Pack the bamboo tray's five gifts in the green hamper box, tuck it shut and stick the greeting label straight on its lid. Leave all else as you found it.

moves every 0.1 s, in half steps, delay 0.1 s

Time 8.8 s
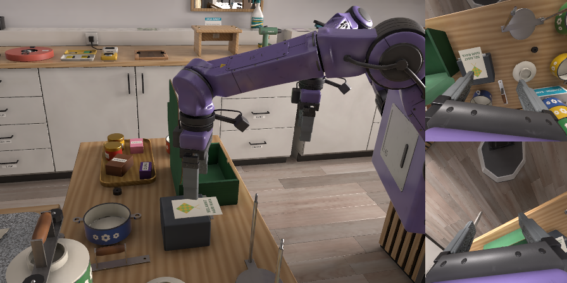C525 R568603488500600500484500401094e614536557 L495604417500600500484500401094e572527392

hold
R500496500 L500494500
R500482500e500482500 L500482500e500482500
R500464500e500464500 L500464500e500464500
R500444500e502446499 L500444500e500448500
R502430499e504438498 L502430499e502440499
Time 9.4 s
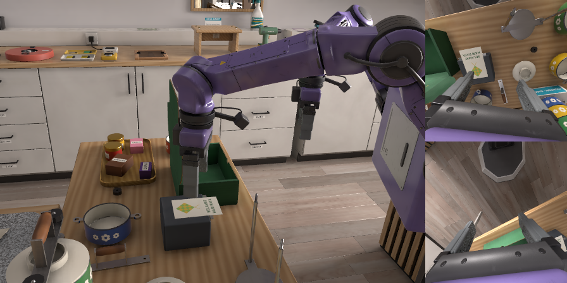C525 R567601488500600500484500401094e614535557 L495602417500600500484500401094e572525392

R502432499e504438498 L500432500e502440499
R500434500e502440499 L500436500e502440499
R500440500e500440500 L500440500e500442500
R500442500e500442500 L500442500e500442500
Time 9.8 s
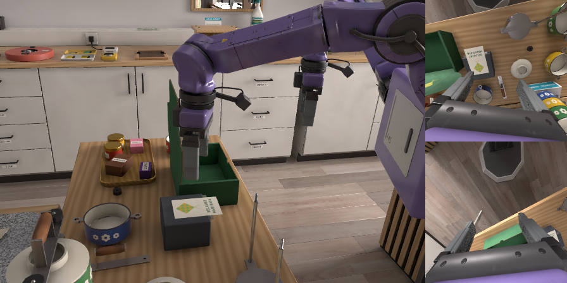C525 R568592488500600500484500401094e615525557 L495593417500600500484500401094e572516391

R500446500e498442501 L500446500e500442500
R500456500e495446502 L500456500e498444501
R500472500 L502472499
R500486500
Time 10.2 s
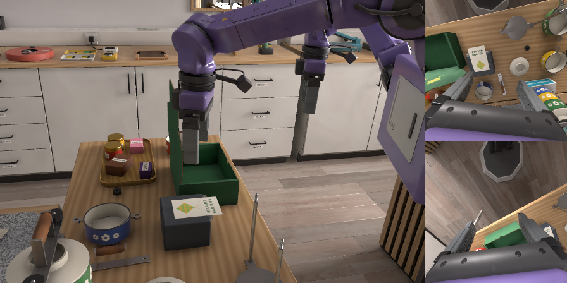C525 R568582488500600500484500401094e615517557 L495583417500600500484500401094e572508392

L500496500
hold
hold
hold
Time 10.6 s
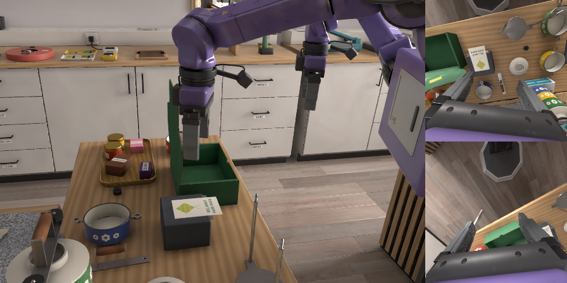C525 R568581488500600500484500401094e614514557 L495582417500600500484500401094e571505392

hold
L501500502
L504504509501506497500
L512510521506516493500
L521518537510530489500e479514478
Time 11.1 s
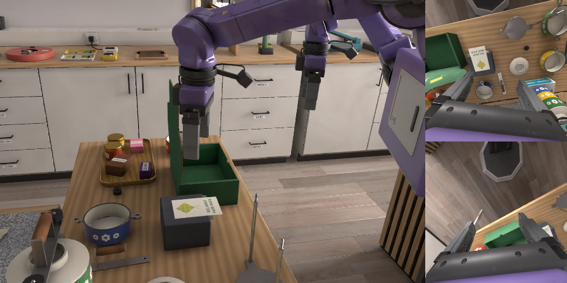C525 R568580488500600500484500401094e614514557 L495582418500600500483500402094e571505392

L529524551515546485500e469524465
L536524565521560482500e461534452
L541518572529572481500e454544446
L542506575536580482500e452552436
